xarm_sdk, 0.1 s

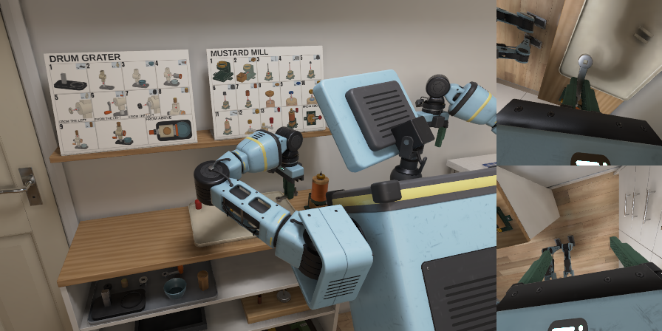R 438 -334 275, 0 0 -100, 0 -100 0, 110. L 479 162 129, 2 -6 -100, 98 22 1, 11. Base. Camera -441 551 674, 89 -23 -40, -26 -97 -1
right.set_servo_cartesian([437.5, -334.1, 275.1, 179.9, 0.0, 0.0])
right.set_gripper_position(850)
left.set_servo_cartesian([479.1, 161.9, 128.7, 179.5, 3.7, 102.5])
left.set_gripper_position(85)
base.move(0.0, 0.0, 0.0)

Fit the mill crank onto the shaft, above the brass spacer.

right.set_servo_cartesian([437.3, -334.3, 275.2, 180.0, 0.0, 0.0])
left.set_servo_cartesian([482.4, 116.3, 163.6, 179.4, 3.9, 99.7])
left.set_gripper_position(0)
base.move(-0.1, 0.1, 0.0)
